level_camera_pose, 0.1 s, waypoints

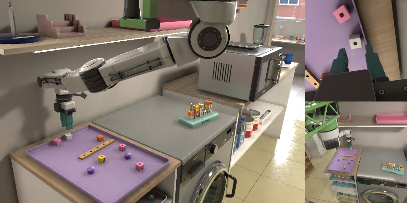R -374 548 1114, 0 100 0, -69 1 72, 33. Base. Camera 624, 1 35 94, 100 -3 0
R407637528500600500431501572033 B500500500

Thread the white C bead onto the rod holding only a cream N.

R406637528500600500431500572033
